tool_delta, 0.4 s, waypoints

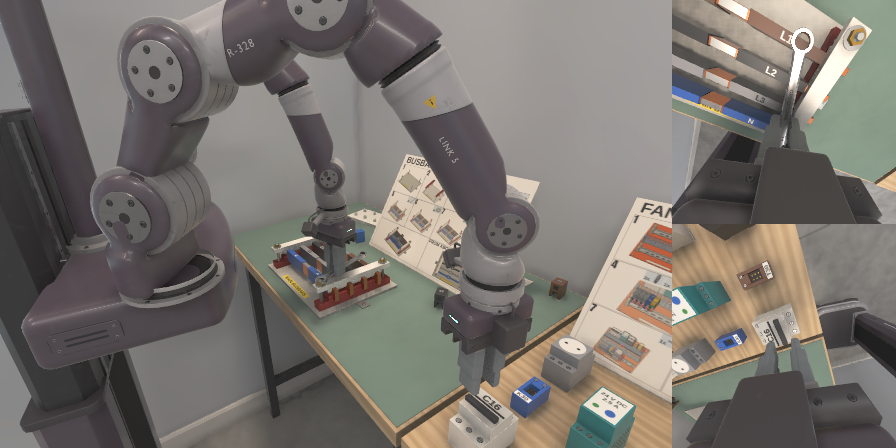R 166 374 363, 0 100 1, -93 1 -36, 21. L -24 416 747, 0 100 0, 73 0 -68, 13. Base. Camera 1361, -2 38 92, 100 6 0

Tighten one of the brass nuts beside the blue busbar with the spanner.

R500500500500500500500 L493520501500501541487 B500500500
